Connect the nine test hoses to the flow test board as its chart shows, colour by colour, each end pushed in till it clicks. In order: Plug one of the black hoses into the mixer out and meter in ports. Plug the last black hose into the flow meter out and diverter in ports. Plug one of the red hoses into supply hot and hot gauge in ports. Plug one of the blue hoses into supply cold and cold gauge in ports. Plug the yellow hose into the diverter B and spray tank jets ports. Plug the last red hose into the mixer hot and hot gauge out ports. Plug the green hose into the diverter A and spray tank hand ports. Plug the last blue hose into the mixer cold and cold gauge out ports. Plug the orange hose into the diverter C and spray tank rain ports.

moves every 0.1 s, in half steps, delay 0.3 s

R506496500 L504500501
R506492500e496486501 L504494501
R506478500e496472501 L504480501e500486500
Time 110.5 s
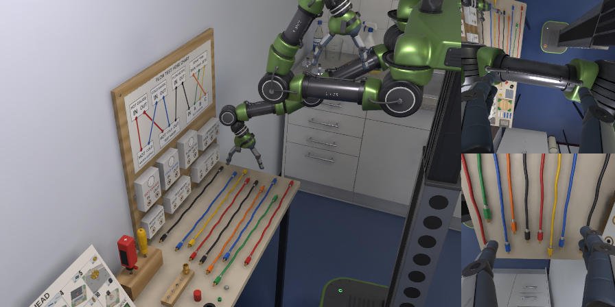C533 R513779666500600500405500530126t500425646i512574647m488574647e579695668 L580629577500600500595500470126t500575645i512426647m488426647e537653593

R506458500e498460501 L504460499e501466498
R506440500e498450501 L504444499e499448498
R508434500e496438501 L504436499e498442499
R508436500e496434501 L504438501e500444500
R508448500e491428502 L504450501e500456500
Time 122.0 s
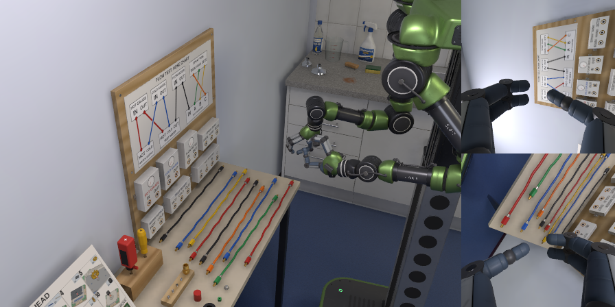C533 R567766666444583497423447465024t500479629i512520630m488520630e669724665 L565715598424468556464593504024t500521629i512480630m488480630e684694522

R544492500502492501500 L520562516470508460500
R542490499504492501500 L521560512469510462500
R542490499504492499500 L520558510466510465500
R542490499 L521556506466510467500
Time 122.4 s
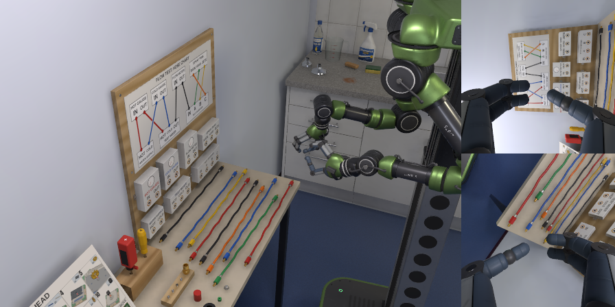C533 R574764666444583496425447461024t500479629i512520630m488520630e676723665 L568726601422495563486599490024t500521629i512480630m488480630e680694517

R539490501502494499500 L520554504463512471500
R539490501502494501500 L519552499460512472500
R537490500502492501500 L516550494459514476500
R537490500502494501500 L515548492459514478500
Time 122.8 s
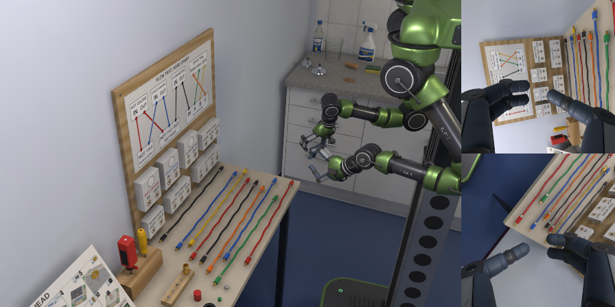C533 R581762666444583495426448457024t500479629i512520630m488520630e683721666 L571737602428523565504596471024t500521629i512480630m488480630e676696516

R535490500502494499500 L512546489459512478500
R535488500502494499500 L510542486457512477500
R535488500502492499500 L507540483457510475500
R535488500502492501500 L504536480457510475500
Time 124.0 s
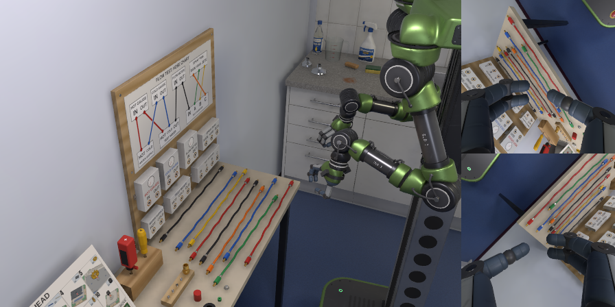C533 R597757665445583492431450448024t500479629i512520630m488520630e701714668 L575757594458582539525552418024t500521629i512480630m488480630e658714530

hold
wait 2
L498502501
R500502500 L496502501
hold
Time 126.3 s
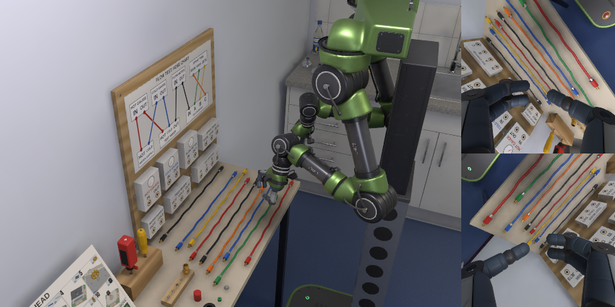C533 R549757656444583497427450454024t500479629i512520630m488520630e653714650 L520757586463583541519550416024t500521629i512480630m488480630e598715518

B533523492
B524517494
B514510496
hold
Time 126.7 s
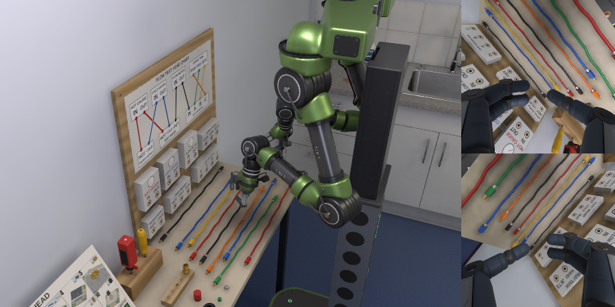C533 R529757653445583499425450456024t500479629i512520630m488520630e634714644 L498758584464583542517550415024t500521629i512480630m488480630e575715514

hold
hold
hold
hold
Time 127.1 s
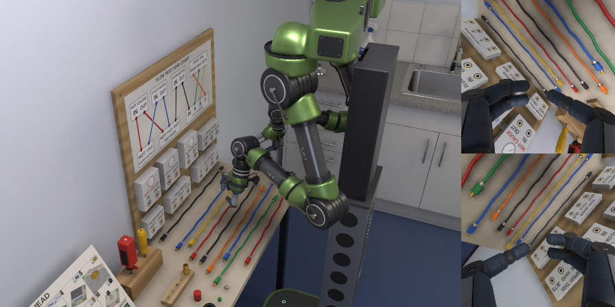C533 R527757653444583499425450457024t500479629i512520630m488520630e630714643 L495757584464583542516550415024t500521629i512480630m488480630e570714512

hold
R487510509503496497500t500494500i500506500m500506500 L484512499496504501500t500506500i500494500m500494500
R481524522508492494500t500489500i500511500m500511500 L473524501491508502500t500511500i500489500m500489500
R467546543516486488500 L449544502482514505500
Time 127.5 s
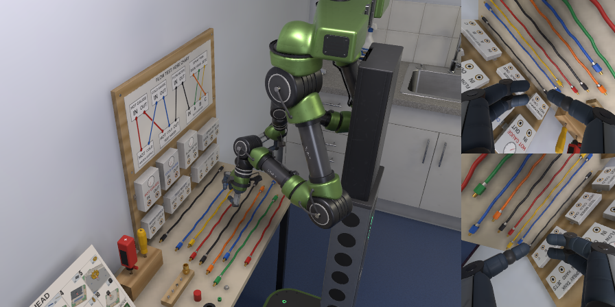C533 R527757653444583499425449457024t500479629i512520630m488520630e630714643 L495757584464583542516550415024t500521629i512480630m488480630e570715513

R451564561521480483500 L426562504474520505500
R439576574527474479500 L407576505467526507500
R431582582527472477500 L395582505463528506500
R430584586528470475500 L393584505463528506500
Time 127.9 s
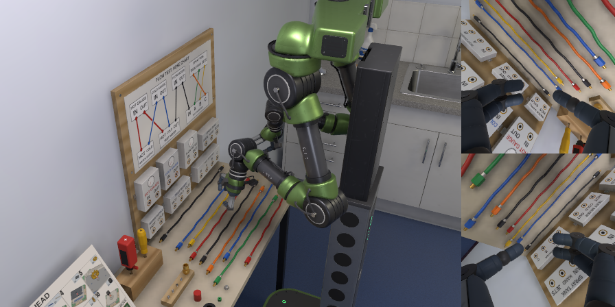C533 R522763658449586501426457448044t500469629i512530631m488530631e623718641 L488763584465586538509543410044t500531629i512470630m488470630e567718519

R432584587528470475500 L391582502463528506500
R433582587530470473500 L396580501463530506500
R433580587530470473500 L396578499461530505500
R433576587530470473500 L396576499461530505500
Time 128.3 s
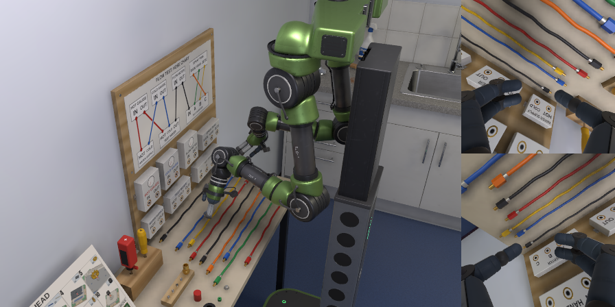C533 R511777673461592507432476431046t500468629i512531631m488531631e606723641 L471778585468591525493524403046t500532629i512469630m488469630e555723532

R433574587528468475500 L396574499461530505500
R436572586526470474500 L398572500463530506500
R441568581526470476500 L404568500465530505500
R455554564521476479500 L424554497472524504500
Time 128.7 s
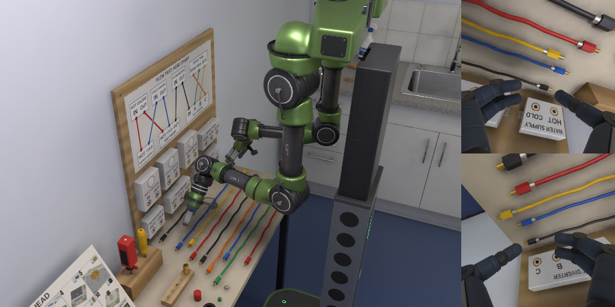C533 R500791688474595516443498418046t500468629i512531631m488531631e588724644 L453791585469594510475502403046t500532629i512469630m488469630e542724544

R468538547516482486500 L445538497480518503500
R482520526510490493500 L471520498
hold
L500500500499502502500
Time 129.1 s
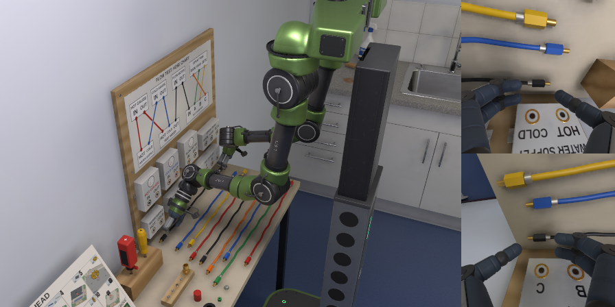C533 R492801700483595524457515411046t500468629i512531631m488531631e573723648 L438801584468595498461485409046t500532629i512469630m488469630e530723553

R502498499
hold
hold
hold
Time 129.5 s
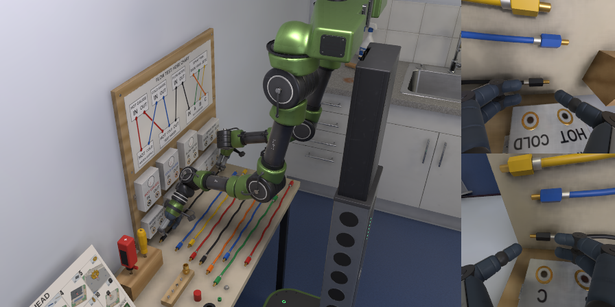C533 R491802701484595527459518410046t500468629i512531631m488531631e571723649 L437802584467594497460483410046t500532629i512469630m488469630e528723554

hold
R502498499 L502498499
hold
hold
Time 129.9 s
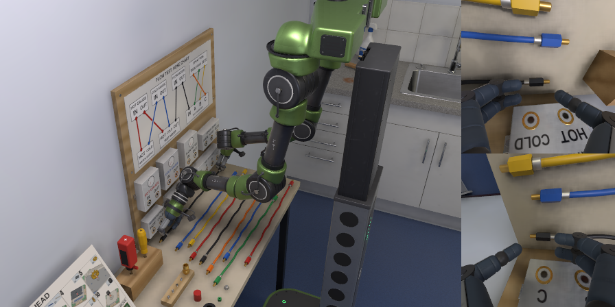C533 R491802701484595527459518411046t500468629i512531631m488531631e571723649 L437802584467594497460483410046t500532629i512469630m488469630e528723554

L502498499
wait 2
R496506501500498500500 L496506501
R491514502 L491516502500502500500
R482526503498496499500 L484526504500504500500
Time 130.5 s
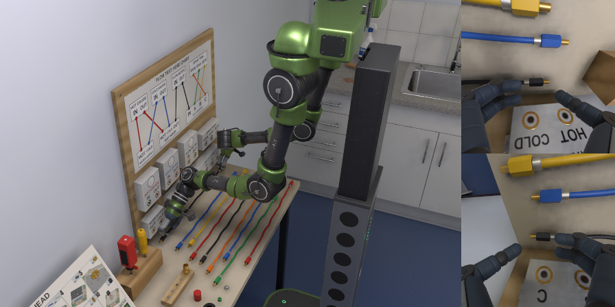C533 R491802701484595527459518411046t500468629i512531631m488531631e571723649 L437802584467594497460483410046t500532629i512469630m488469630e528723554

R477534506498494501500 L479534507499504502500
R479536507 L482536505499504502500
R486534506 L486534506
R500524508500498500500 L501526504
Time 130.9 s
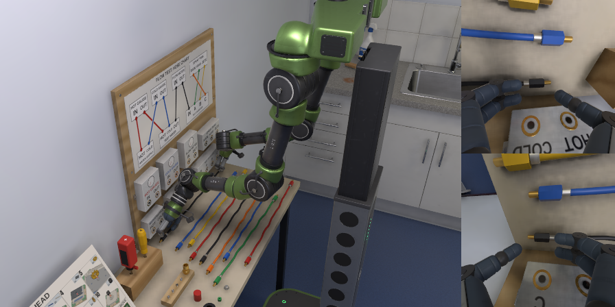C533 R488806702483595526461517410046t500468629i512531631m488531631e567722650 L435806585467594497458483411046t500532629i512469630m488469630e525722556

R516516511 L513516506500500500500
R536506519 L533508507
R551502527 L547502511
R562500532 L556500514
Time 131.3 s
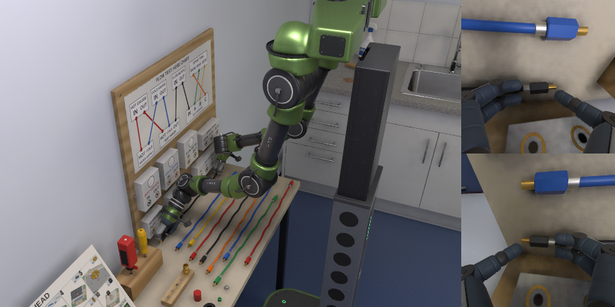C533 R487811703483595525462517409046t500468629i512531631m488531631e564721651 L433811586466594497457482411046t500532629i512469630m488469630e522721558

R563498535 L556498516
R554496528 L548496514
R542490520 L538490511
R524474509 L527474508
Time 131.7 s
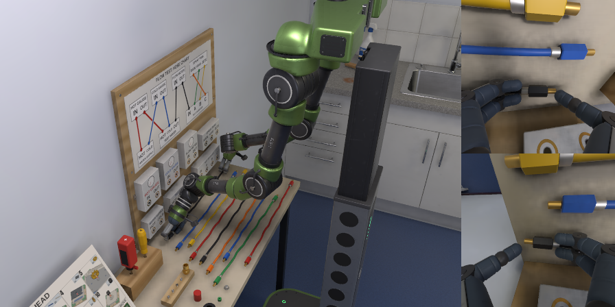C533 R496811708482595525463517409046t500468629i512531630m488531630e571723650 L441811588466594497457482411046t500532629i512469630m488469630e527722556

R515458500 L517456505
R507448496 L510448501
R506450493 L507450498
R504464495 L505466497
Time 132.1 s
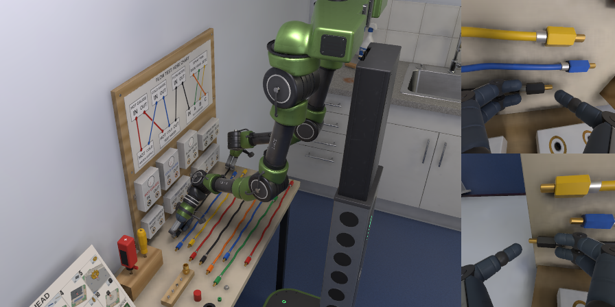C533 R501808711482595525463517409046t500468629i512531630m488531630e577724649 L447808590466594497457482411046t500532629i512469630m488469630e531723553

hold
hold
R502498501
L500498500
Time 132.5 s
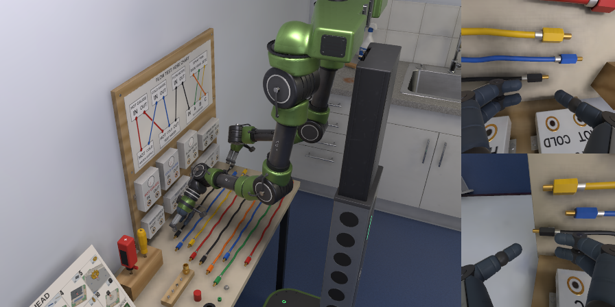C533 R502801710482595525463517409046t500468629i512531630m488531630e580724647 L448802590466594497457482411046t500532629i512469630m488469630e534724551

R502498501
hold
Rt500504500i500496500m500496500 Lt500496500i500504500m500504500
R501498498499506502500t500511500i500489500m500489500 L502498499502496501500t500489500i500511500m500511500
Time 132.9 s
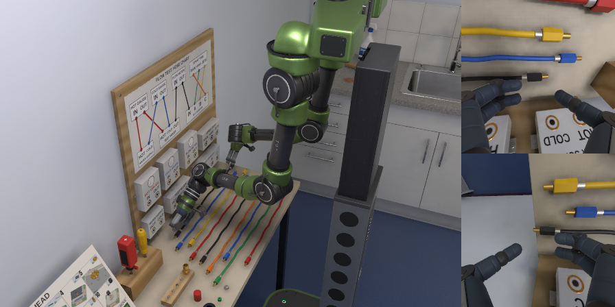C533 R502801710483595525463517409046t500468629i512531630m488531630e580724647 L447801590466594497457482411046t500532629i512469630m488469630e533724551

R501498498499512504500t500506498i500496499m500496499 L502498499504490501500t500494498i500504499m500504499
R501498498498522508500t500502500i500498500m500498500 L500498500510478503500t500498500i500502500m500502500
R502500499495532509500t500501500i500499500m500499500 L500498500513468504500t500499500i500501500m500501500
R503500497495538511500t500510496i500492498m500492498 L502498501515462504500t500490496i500508498m500508498
R504500495494542513500t500502500i500497500m500497500 L502498499515458504500t500498501i500503501m500503501
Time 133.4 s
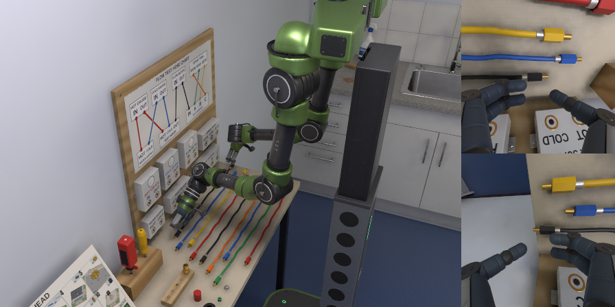C533 R501801710482595525457516411033t500475628i512525630m488525630e579724648 L447801590466594498462484409033t500525628i512475630m488475630e533724552

R502498492494544513500t500502500i500498500m500498500 L504498499515458504500t500499500i500501500m500501500
R502498492494546513500t500508497i500493498m500493498 L502498499517456505500t500493497i500506498m500506498
R502498492494546513500t500501500i500499500m500498500 L504498499517456507500t500501501i500500501m500500501
R505500491494544513500t500507497i500494498m500494498 L504498499517456505500t500495498i500504499m500504499
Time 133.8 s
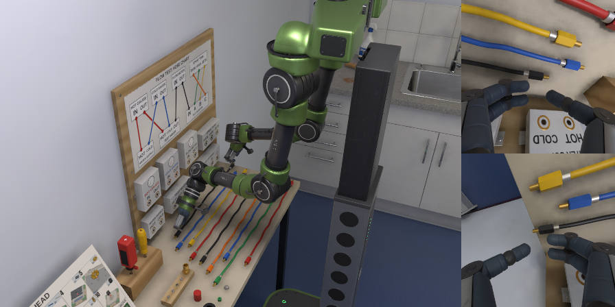C533 R502801710481595527437509423025t500479628i512521630m488521630e577724649 L447801590464593498484492402025t500521628i512479630m488479630e531723553

R503498490494544513500t500495504i500503502m500503502 L504498499517458505500t500504503i500498502m500498502
R504498493495544511500t500496503 L502498499517458505500m500499501
R504498493495546511500i500503502m500503502 L502498499515456504500
R504500493495546511500 L504498501515456504500
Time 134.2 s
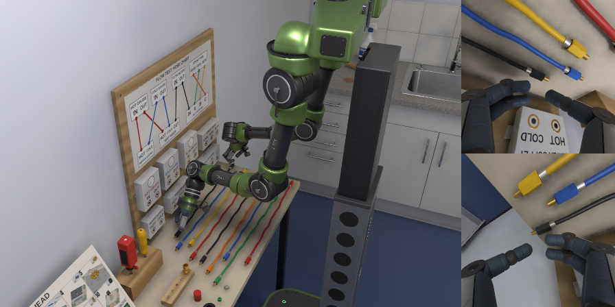C533 R502802709481594529419502442016t500484626i512517629m488517629e574723650 L448801590461592498510502400019t500518627i512482630m488481630e530723554

R502500492494546513500t500499500 L504498501515456504500
R502500494494544513500 L504500499517456505500
R502500494494544513500 L502500499517456505500
R502500494494544513500 L504502499517456505500
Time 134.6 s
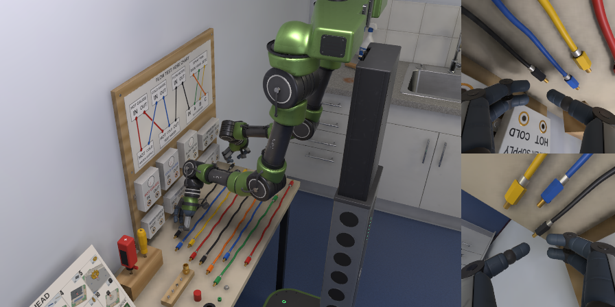C533 R502802707483594531406494465023t500480629i512520631m488520631e571723651 L448801590459591496534511407023t500521629i512480631m488480631e528723555

R501500496494544513500 L502502501515456506500
R499502498494544513500 L502504501515456504500
R497502497494542513500 L500504500515456504500
R494504498494542513500 L499504502515456504500
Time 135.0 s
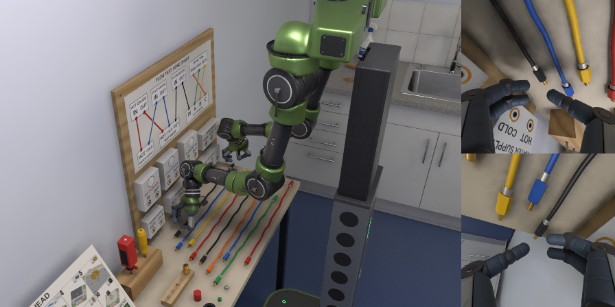C533 R502802707484593532401486491024t500479629i512520631m488520631e569722653 L448801590458590494556521420024t500521629i512480631m488480631e527722556

R494504498494542513500 L499506504515456504500
R492506500496542513500 L499508504516456502500
R492506500496538513500 L499508504515458500500
R490508499497536512500 L496508505515460500500
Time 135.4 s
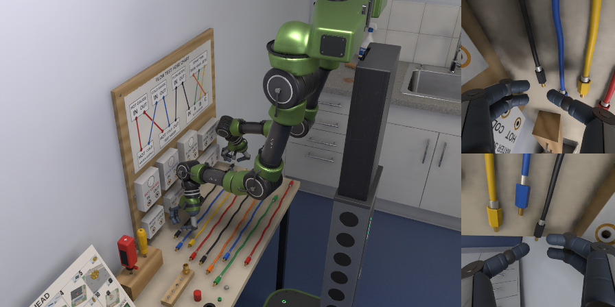C533 R501803707485593533404479516024t500479629i512520631m488520631e567722654 L448802591457590491574529439024t500521629i512480631m488480631e525722556

R492506500497528510500 L496508505510468501500
R494504500498520508500 L496506505508476500500
R496502499
R501500498499506502500 L500500500502494499500
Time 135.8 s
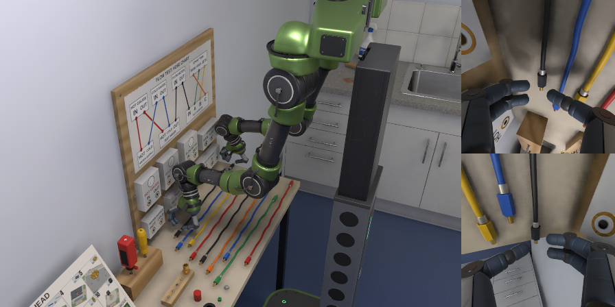C533 R500804707486593535411473536024t500479629i512520631m488520631e565721656 L447804592459590488585534460024t500521629i512480631m488480631e522721557

L502498499
hold
hold
hold
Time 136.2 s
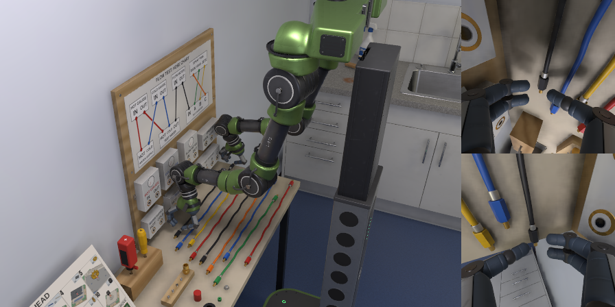C533 R499804707486593535413472541024t500479629i512520631m488520631e564721656 L447804592460591487588534466024t500521629i512480631m488480631e521721558

R501510498 L501510498500504500500
R501522498501498502500 L501522498499506502500
R501534498 L501534498501508502500
R501540498 L501540498502508501500
R501534498 L501532498
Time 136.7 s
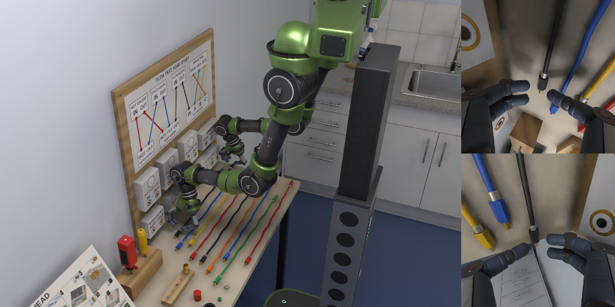C533 R499806707486593535413471541024t500479629i512520631m488520631e564721656 L447806592460591488587534465024t500521629i512480631m488480631e521721558

R501522498 L501522498
R501510498 L502510499
hold
Rt500499501
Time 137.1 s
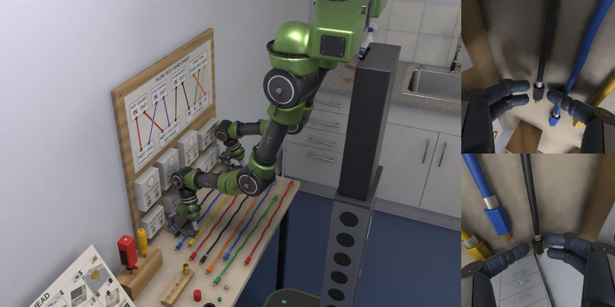C533 R499812707485592536413471540023t500479629i512520631m488520631e562720657 L447811592459591490586534462024t500521629i512480631m488480631e520721559

hold
Rt500498502
Rt500497502 Lt500502502
R500502500t500503501i500495500m500495500 L500504500t500496501i500505500m500505500
R500506500 L500508500
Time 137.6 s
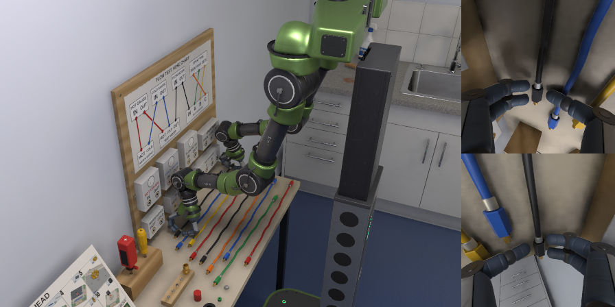C533 R499812707485592535413471540022t500480628i512520631m488520631e562720658 L447812592460591490586534462022t500520629i512480631m488480631e519720559

R500510500t500504501i500495500m500495500 L500512500t500496501i500505500m500505500
R500512500t500504501i500495500m500495500 L500516500t500496501i500505500m500505500
R501514498t500503501i500495500m500499500 L500518500t500496501i500501500m500501500
R501514498t500498502i500498500 L498518499i500499500
R500514500t500504498i500494497m500493497 L496518501t500499500i500504498m500504498
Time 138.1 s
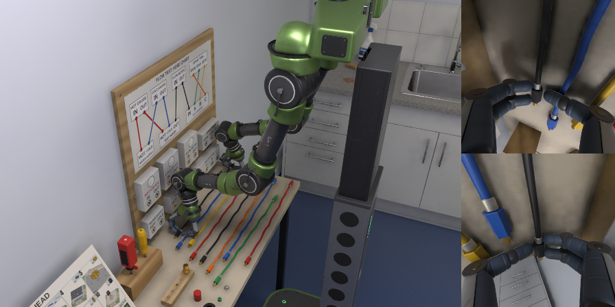C533 R499813707485592535413470540012t500486628i512515631m488515631e561719658 L447812592460591490586534462013t500515628i512485631m488485631e519720559

Rt500512492i500488493m500486493 Lt500492495i500511495m500511495
R500510500t500518487i500483489m500481489 L493512502t500485490i500517491m500517491
R501504498t500517488i500484491m500482490 L496506501t500484489i500517490m500518490
R501492498t500516490 L498492499i500516491
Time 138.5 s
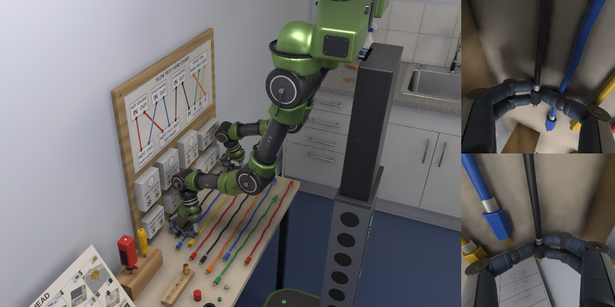C533 R499813707485592536413470540009t500488626i512513630m488516631e560719658 L448813592460591490586533462009t500512626i512486630m488485630e518720560

R502472499t500514492 L500474500499500502500t500486492
R502450499499496502500 L502452501499506502500
R505432497498488506500t500513492 L506434502498516499500t500487493i500514491m500516491
R507426496496480507500t500510495i500487492m500485492 L512428501497526497500t500490496i500512493m500514493
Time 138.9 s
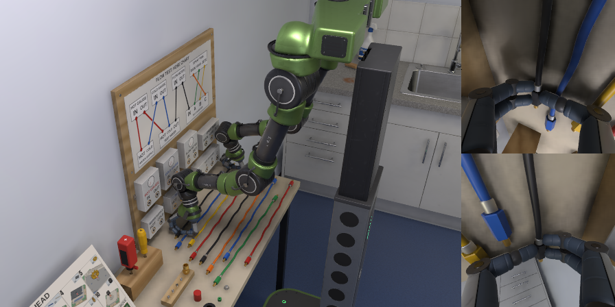C533 R498812707485592535413471540007t500491624i512513631m488516631e561720658 L447812592460591490586534462006t500510624i512488631m488485631e519721559

R510428495493472510500t500511494 L515430504495536496500t500489494i500513491m500515492
R508432494493468510500t500513492i500485490m500483490 L516438509495542495500t500487492i500515490m500517490
R507438491493464510500t500515490i500483489m500481489 L513448512493544494500t500485490i500517489m500518489
R505442489495464511500 L512456518493546494500t500486491i500516490m500517490
